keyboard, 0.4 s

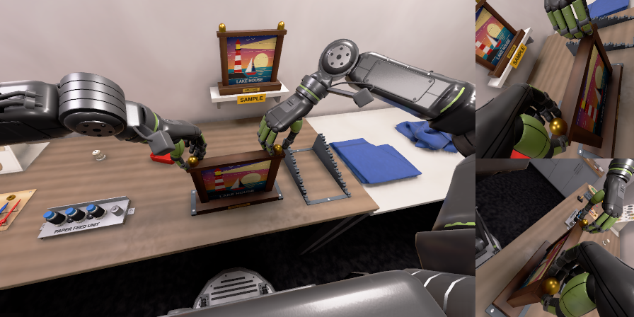R 112 304 317, 0 100 0, -94 0 -35, 29, tips 15 25 124, 22 69 125, 4 69 125, -12 69 121, -28 72 110. L -117 306 272, 0 100 1, -59 1 -81, 30, tips 15 -25 124, 21 -69 126, 4 -69 126, -13 -69 121, -28 -71 109. Base. Camera 553, 0 74 67, 100 0 0

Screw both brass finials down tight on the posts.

R> w1 q43 x5 thumb 1 3 0 index -1 -5 0 middle 0 -5 0 ring 0 -4 0 little 0 -5 0 L> k1 q43 x7 thumb 0 -6 0 index 0 7 0 middle 0 6 0 ring 0 4 0 little 0 6 0
